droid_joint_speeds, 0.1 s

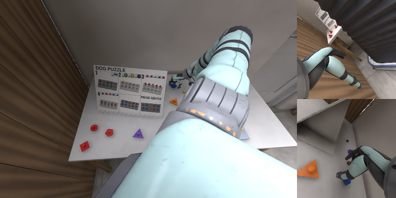R joints 7 96 -76 73 27 36 44, 222 -646 859, 0 1 -100, 99 15 0, 31, tips 12 10 105, 13 69 105, 5 37 62. L joints -53 15 18 121 93 -80 -64, 67 330 814, 0 0 -100, -62 79 0, 81, tips 13 10 103, 18 -89 104, 3 -90 105. Torso joints 353. Base. Head -55 52. Camera 48 -63 1476, 33 -50 -80, -82 -57 2

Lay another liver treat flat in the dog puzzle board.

[0.65, -0.41, -0.25, -0.49, -0.13, -0.64, 1.11, 0.62, 0.000, 0.000, 0.000, 0.000, 0.000, 0.000, 0.000, 0.000, 0.000, 0.00, 0.00, 0.00, 0.00, 0.00, 0.00, 0.00, 0.00, 0.000, 0.000, 0.000, 0.000, 0.000, 0.000, 0.000, 0.000, 0.000, 0.000, 0.000, 0.000, 0.00, 0.00, 0.00]
